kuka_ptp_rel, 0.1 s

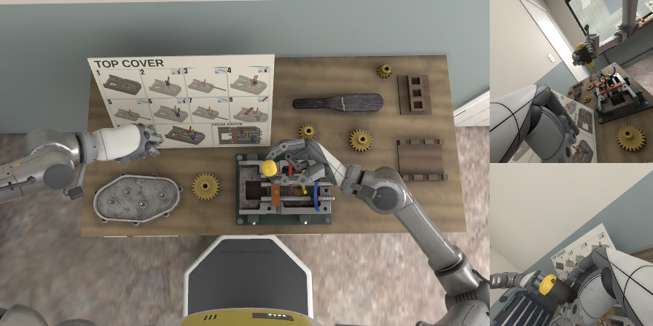R joints 1 44 -23 122 -81 34 -154, 406 -61 261, -24 95 -18, 97 24 -2, 25, tips 15 27 134, 26 68 135, 7 68 135, -11 46 60. L joints 61 88 -85 135 116 -12 -43, 459 209 195, 7 -33 -94, -31 89 -34, 0, tips 22 -48 87, 19 -51 134, 6 -47 80, -11 -43 72. Torso joints 818. Base. Camera 273 -6 1051, 18 1 -98, -1 -100 -1

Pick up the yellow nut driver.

R: PTP_REL {A1 -0.70, A2 0.36, A3 -0.07, A4 1.03, A5 -2.78, A6 -1.91, A7 2.65}
R: GRIP(10.1)
